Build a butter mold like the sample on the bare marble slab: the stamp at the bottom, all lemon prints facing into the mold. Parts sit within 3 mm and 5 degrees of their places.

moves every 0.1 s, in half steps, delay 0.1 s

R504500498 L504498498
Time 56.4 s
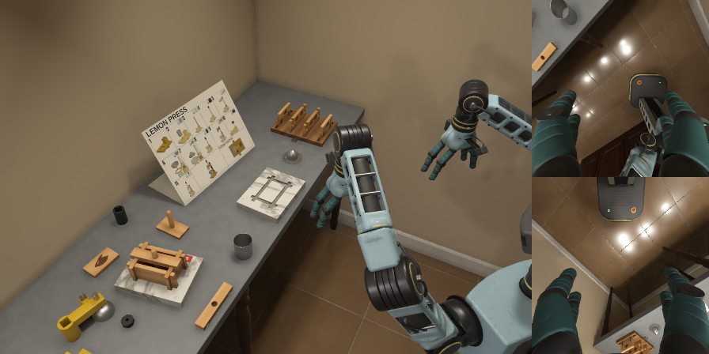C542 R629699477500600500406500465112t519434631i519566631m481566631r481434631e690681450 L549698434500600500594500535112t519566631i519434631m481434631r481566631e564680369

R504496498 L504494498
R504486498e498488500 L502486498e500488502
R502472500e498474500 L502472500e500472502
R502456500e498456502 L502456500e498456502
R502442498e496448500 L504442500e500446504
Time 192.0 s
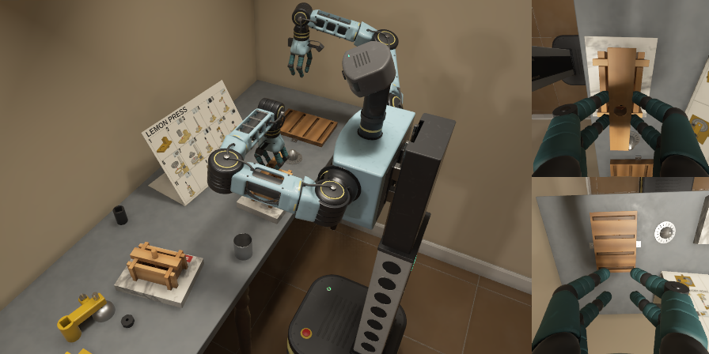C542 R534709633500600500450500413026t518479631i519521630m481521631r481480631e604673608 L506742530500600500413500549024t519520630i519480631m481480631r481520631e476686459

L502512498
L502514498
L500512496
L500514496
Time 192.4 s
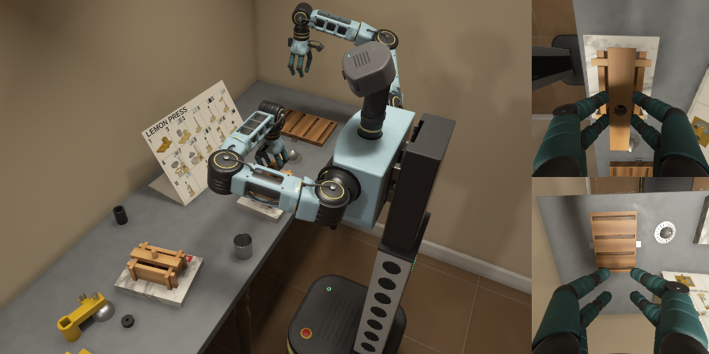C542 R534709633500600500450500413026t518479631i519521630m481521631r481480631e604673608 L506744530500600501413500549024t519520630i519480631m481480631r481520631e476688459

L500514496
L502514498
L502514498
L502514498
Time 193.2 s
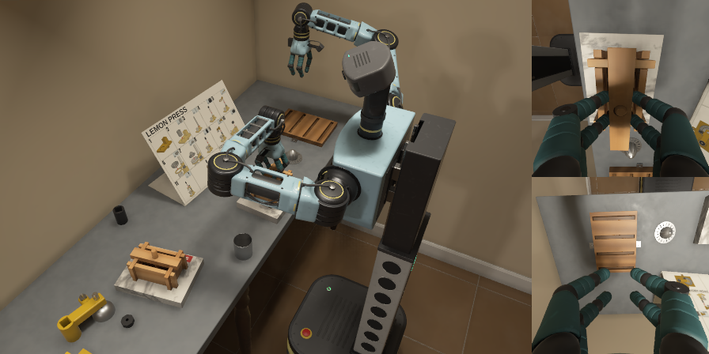C542 R534709633500600500450500413026t518479631i519521630m481521631r481480631e604673608 L506749530500600501413500549024t519520630i519480631m481480631r481520631e476690459

L500514498
L500514498
L502514498
L502514498
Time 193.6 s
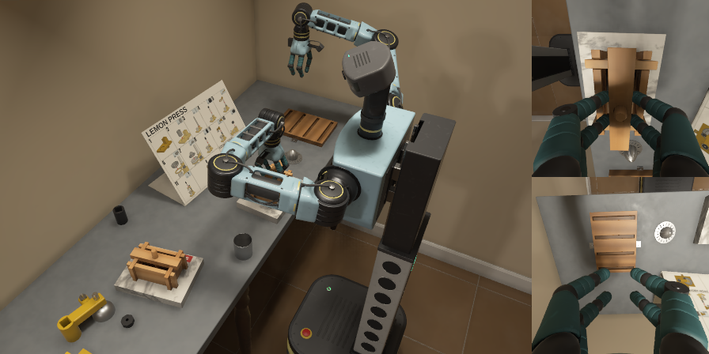C542 R534709633500600500450500413026t518479631i519521630m481521631r481480631e604673608 L506751530500600500413500549024t519520630i519480631m481480631r481520631e476691460

L502514498
L502512498
L502512496
L500512496
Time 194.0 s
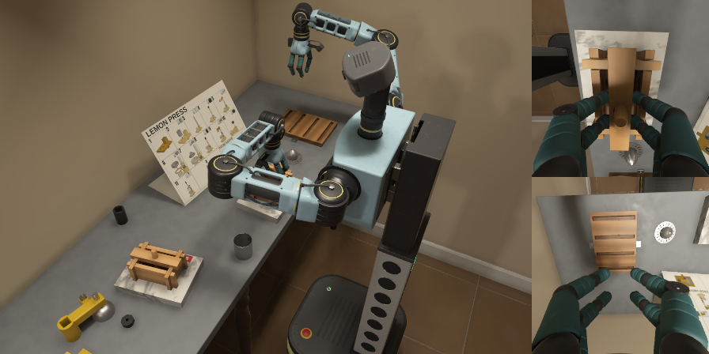C542 R534709633500600500450500413026t518479631i519521630m481521631r481480631e604673608 L506754530500600501413500549024t519520630i519480631m481480631r481520631e476692460

L500512496
hold
hold
hold
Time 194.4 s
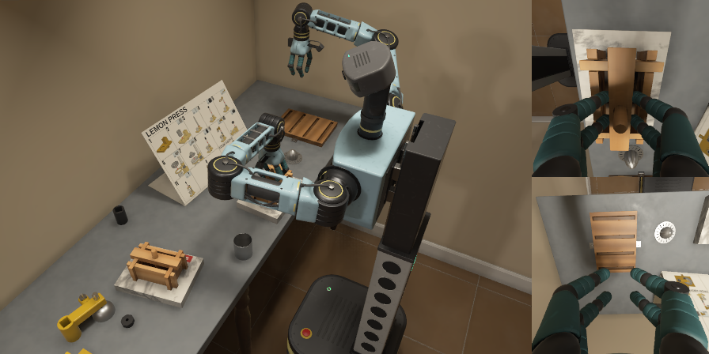C542 R534709633500600500450500413026t518479631i519521630m481521631r481480631e604673608 L506755530500600501413500549026t519521630i519479631m481479631r481521631e476693460

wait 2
Lt500493498i500512496m500513496r500488496
Lt500501500i500501500m500501500r500501500
Lt500502500i500498500m500498500r500502500
Lt500503500i500497500m500497500r500503500
hold
Lr500501500
Lt500499500
Lt500499500
L502498498i500499500
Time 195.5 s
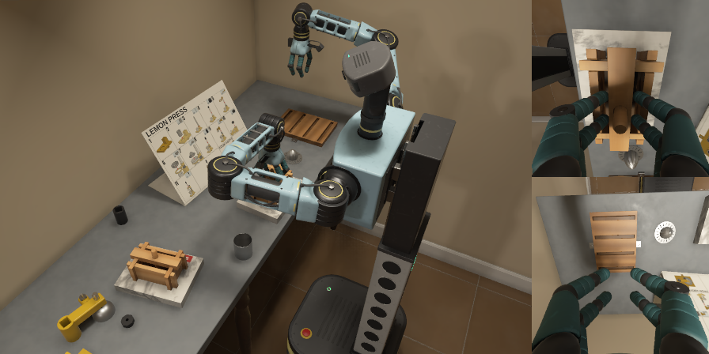C542 R534709633500600500450500413026t518479631i519521630m481521631r481480631e604673608 L506755530500600501413500549030t519523630i519477631m481477631r481523631e476693460

hold
L502494498
L502484498
L502466498
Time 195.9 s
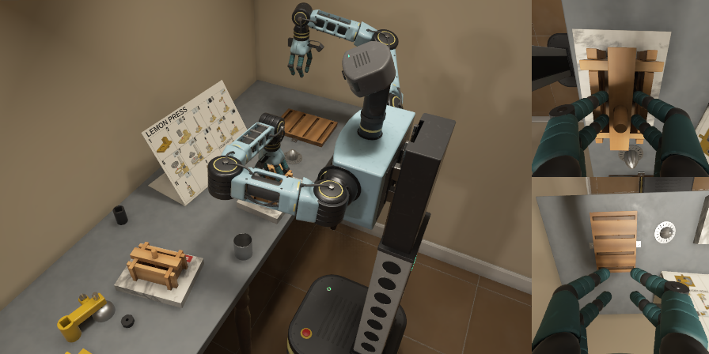C542 R534709633500600500450500413026t518479631i519521630m481521631r481480631e604673608 L506754530500600501413500549031t519523630i519476631m481476631r481523631e476692460

L500442498
L502418496r500501500
L506396495t500501500i500499500m500499500r500502500
L515390490
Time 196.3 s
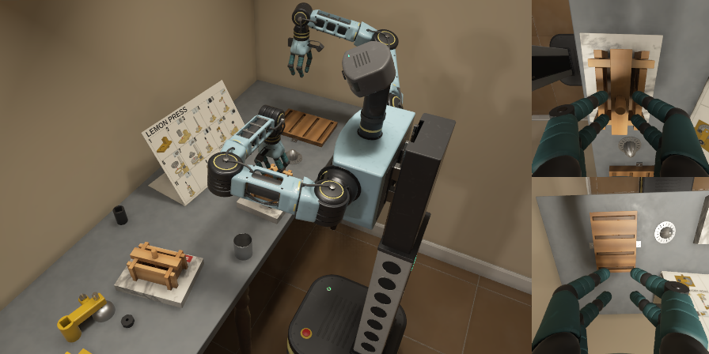C542 R534709633500600500450500413026t518479631i519521630m481521631r481480631e604673608 L506743530500600501413500549031t519523630i519476631m481476631r481524631e476687459

L526394483t500502500
L532408481
L532424481
L526442483
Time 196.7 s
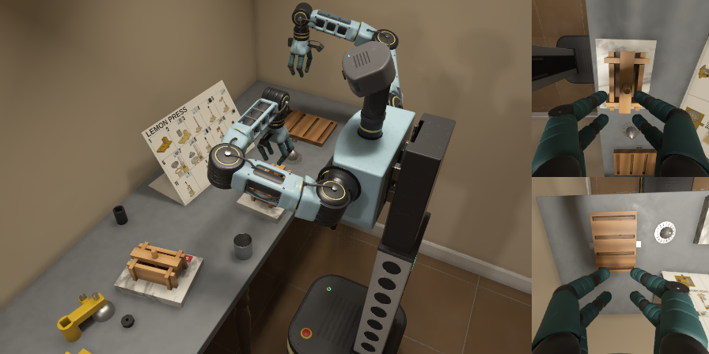C542 R534709633500600500450500413026t518479631i519521630m481521631r481480631e604673608 L510728528500600501413499549033t519525630i519475631m481475631r481525631e477680459

L519460488
L511474491
hold
hold
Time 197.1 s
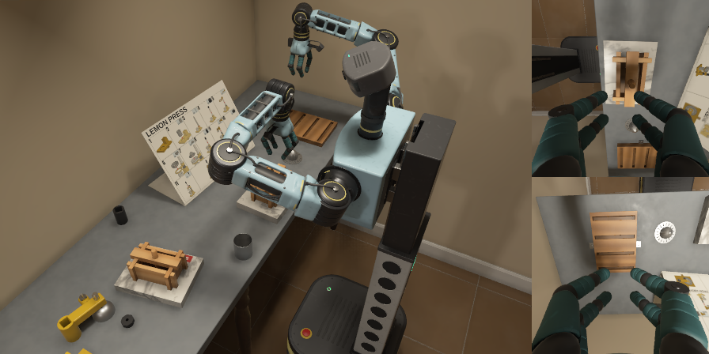C542 R534709633500600500450500413026t518479631i519521630m481521631r481480631e604673608 L513723527500600501413500549034t519525630i519475631m481475631r481525631e478678459

hold
hold
L502500498
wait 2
L493498491t500512500i500487500m500487500r500513500
L484494480t500523500i500476500m500476500r500523500
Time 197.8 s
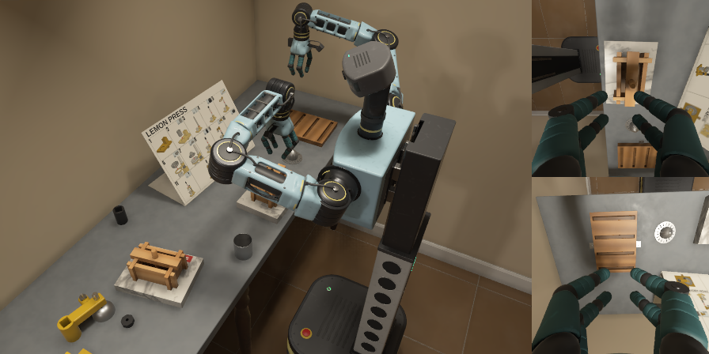C542 R534709633500600500450500413026t518479631i519521630m481521631r481480631e604673608 L513723527500600500413500549037t519527631i519474631m481474631r481527631e478678459

L464490462i500478500m500478500
L446484445t500513500
L426480427
L413476415e487506399
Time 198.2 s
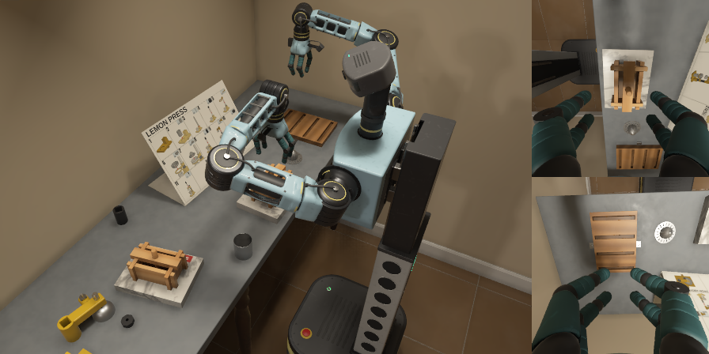C542 R534709633500600500450500413026t518479631i519521630m481521631r481480631e604673608 L505721520500600501413500549079t519548631i519453631m481453631r481547631e476679449

L404476407498500500500e493508392
L402474406e499510394
L402474404e506512399
L402474404e510516404
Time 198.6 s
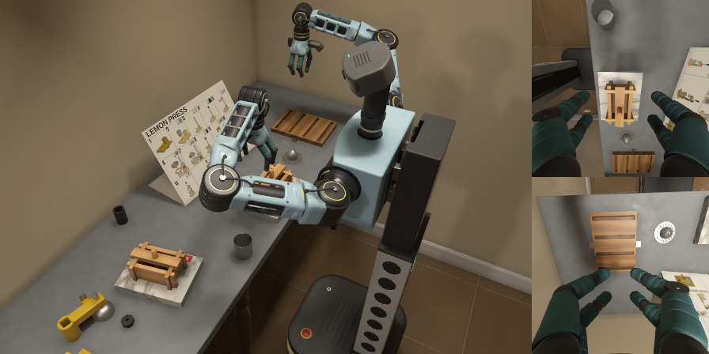C542 R534708633500600500450500413026t518479631i519521630m481521631r481480631e604673608 L490717506501600501413500549080t519548631i519452631m481452631r481548631e475680432

L402474404e515516410
L402476404e522504417
L406476409e524498425
L415478416e524494439
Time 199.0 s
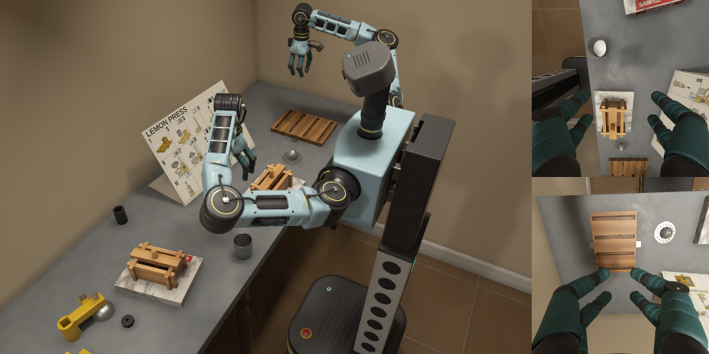C542 R534708633500600500450500413026t518479631i519521630m481521631r481480631e604673608 L474713491501600501413500549080t519548631i519452631m481452631r481548631e478682418

L428480427
L442484442
L457488456
L471492471
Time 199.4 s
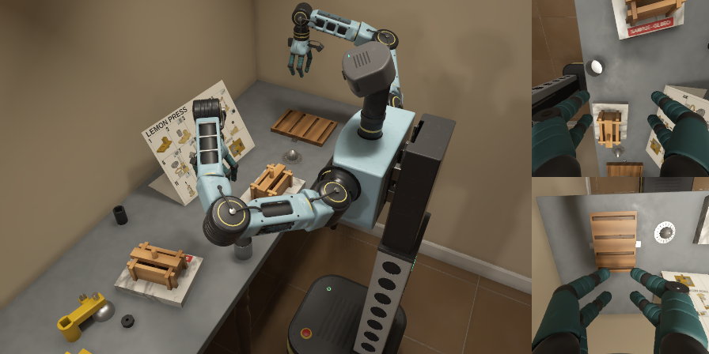C542 R534708633500600500450500413026t518479631i519521630m481521631r481480631e604673608 L464710481501600501413500549080t519548631i519452631m481452631r481548631e481682411

L484496484
hold
L500498496
hold
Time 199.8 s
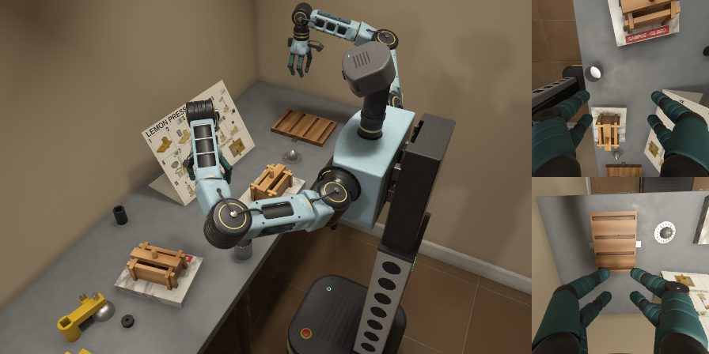C542 R534708633500600500450500413026t518479631i519521630m481521631r481480631e604673608 L462710479500600500413500549080t519548631i519452631m481452631r481548631e481682410

hold
hold
hold
hold
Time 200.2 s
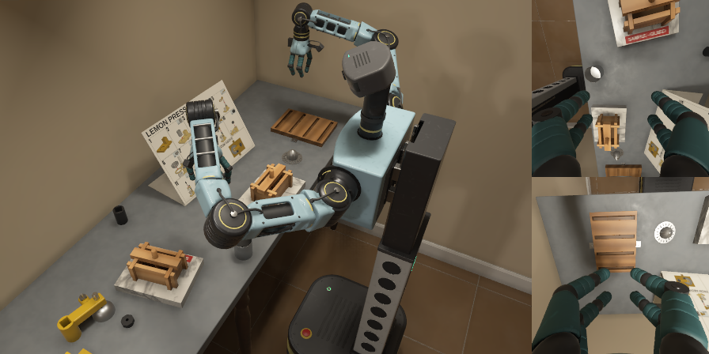C542 R534708633500600500450500413026t518479631i519521630m481521631r481480631e604673608 L462710479500600500413500549080t519548631i519452631m481452631r481548631e481682410

hold
hold
hold
hold
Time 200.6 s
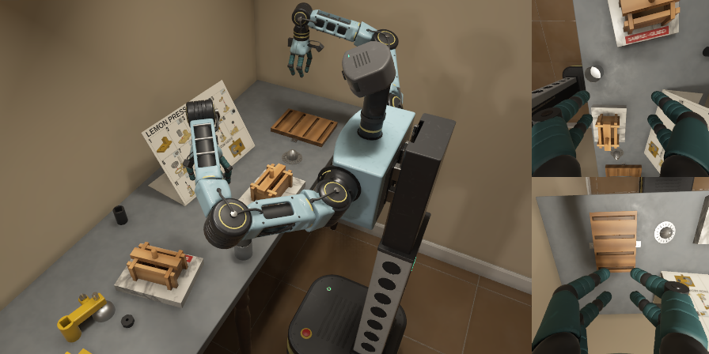C542 R534708633500600500450500413026t518479631i519521630m481521631r481480631e604673608 L462710479500600500413500549080t519548631i519452631m481452631r481548631e481682410

done
